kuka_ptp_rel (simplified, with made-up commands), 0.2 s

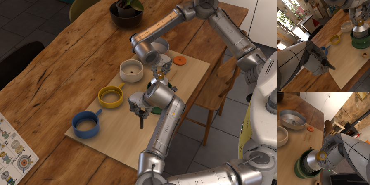R joints 114 59 -115 93 -69 105 -14, 535 -288 238, -1 0 -100, -54 -84 0, 32, tips 14 25 134, 26 73 135, 7 73 135, -11 47 60. L joints 87 54 -59 131 72 -82 68, 549 32 304, 0 0 -100, -87 50 0, 20, tips 15 -30 134, 26 -67 135, 7 -66 135, -11 -47 60. Torso joints 643. Base. Camera 314 924 1396, 18 -67 -72, -97 -25 -1

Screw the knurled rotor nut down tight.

R: PTP_REL {A1 -0.34, A2 -0.15, A3 -0.14, A4 -1.11, A5 1.75, A6 0.50, A7 2.48}
R: GRIP(17.0)
L: GRIP(4.6)
L: SET_thumb({thumb_x 0.0, thumb_y 0.1, thumb_z -0.9})
